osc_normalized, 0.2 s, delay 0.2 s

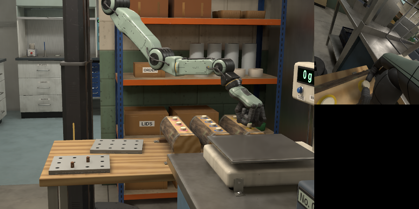R 659 -525 919, -1 0 -100, 72 -70 -1, 8, tips 22 36 129, 24 72 130, 8 54 78, -13 50 70. Base. Camera 294 -2102 1302, 0 98 -18, 100 0 1

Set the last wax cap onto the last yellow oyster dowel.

[0.002, -0.001, -0.022, 0.000, 0.000, 0.000, 1.00, 0.000, 0.000, 0.000, 0.000, 0.000, 0.000, 0.000, 0.000, 0.000, 0.000, 0.000, 0.000, 0.000, 0.000, 0.000]
